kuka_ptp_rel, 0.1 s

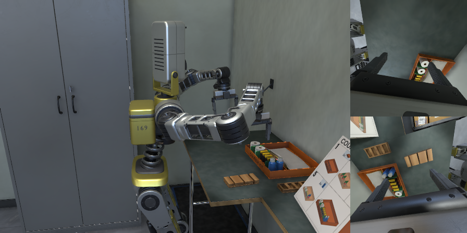R joints 113 56 -92 116 -73 93 -31, 387 -199 211, 9 9 -99, -99 -4 -9, 108. L joints 107 56 -83 120 -74 96 -21, 371 189 210, 9 -9 -99, 99 6 9, 107. Torso joints 438. Base. Camera -30 -1273 674, 8 95 -31, 100 -9 -1

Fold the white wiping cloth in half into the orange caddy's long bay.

END
